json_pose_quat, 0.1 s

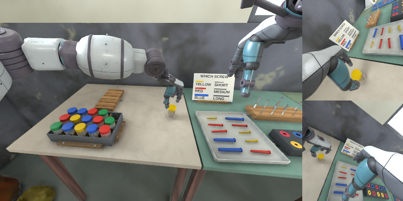R 670 -116 305, 0 0 -100, 100 0 0, 119, tips 21 -14 152, 30 130 154, 6 130 155. L 792 89 101, -1 0 -100, -85 52 0, 39, tips 22 -17 153, 22 -98 155, 9 -55 93. Camera 260 28 455, 79 27 -55, 32 -95 0
{"right": {"position": [0.670, -0.116, 0.305], "rotation": [0.000, -0.707, -0.707, 0.000], "gripper": 0.119, "thumb": [0.021, -0.014, 0.152], "index": [0.030, 0.130, 0.154], "middle": [0.006, 0.130, 0.155]}, "left": {"position": [0.792, 0.089, 0.101], "rotation": [0.003, 0.488, -0.873, 0.000], "gripper": 0.039, "thumb": [0.022, -0.017, 0.153], "index": [0.022, -0.098, 0.155], "middle": [0.009, -0.055, 0.093]}}

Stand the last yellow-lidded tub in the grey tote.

{"left": {"position": [0.793, 0.090, 0.080], "gripper": 0.032, "thumb": [0.022, -0.021, 0.153], "index": [0.022, -0.093, 0.155], "middle": [0.009, -0.055, 0.092]}}
